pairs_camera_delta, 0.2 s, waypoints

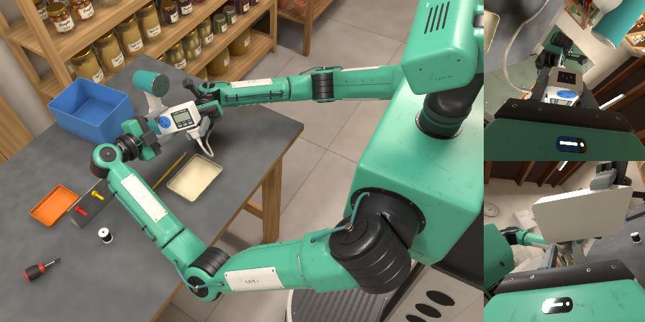R -127 -76 1103, -12 61 -78, -92 23 32, 28. L -201 -109 1101, 63 -53 57, -36 -85 -39, 58. Base. Camera 1863, -5 -61 -79

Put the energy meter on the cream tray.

R: position x=-3 y=-8 z=-5 rotation rx=-0.4 ry=-0.1 rz=+0.1 grip=-28 | L: position x=+2 y=+5 z=+2 rotation rx=-0.1 ry=-0.7 rz=+1.6 grip=-10 | base forward=+0 left=+0 turn_left=+0.0
